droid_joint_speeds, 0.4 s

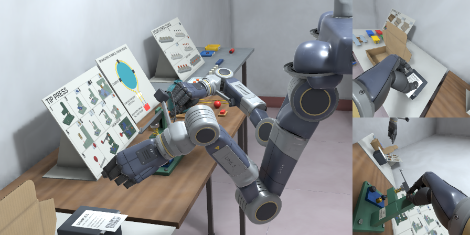R joints -15 36 49 86 60 -100 -100, 566 -130 162, 62 51 -60, -2 77 64, 0, tips 16 39 124, 18 49 125, 6 45 63, -10 43 56, -22 41 51. L joints 14 27 30 119 12 -88 42, 490 411 211, 72 -33 -61, -42 -91 0, 19, tips 15 -23 125, 15 -71 125, 6 -44 74, -10 -40 66, -22 -39 60. Torso joints 534. Base. Camera -61 1361 714, 36 -87 -33, -93 -36 -6

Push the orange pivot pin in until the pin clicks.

[-0.02, -0.09, 0.05, 0.21, 0.08, -0.07, 0.09, 0.87, -0.002, -0.067, 0.009, -0.009, 0.079, 0.012, 0.000, -0.007, 0.026, 0.000, -0.008, 0.024, 0.002, -0.005, 0.015, 0.01, 0.00, 0.01, 0.02, 0.01, -0.01, 0.00, 0.80, 0.000, 0.000, 0.000, 0.000, 0.000, 0.000, 0.000, 0.000, 0.000, 0.000, 0.000, 0.000, 0.000, 0.000, 0.000, 0.000, 0.000, 0.000, 0.000]
